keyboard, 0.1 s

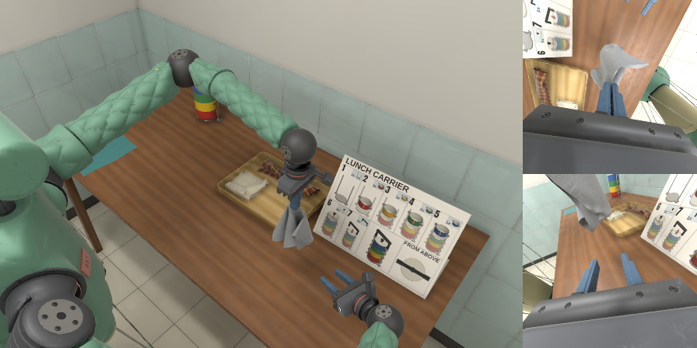R 192 1006 659, -49 31 82, 86 1 51, 40. L 89 842 790, 1 100 0, -66 0 -75, 2. Base. Camera 1931, 0 68 74, 100 1 0

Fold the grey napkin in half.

R> r1 i1 L> r1 z2
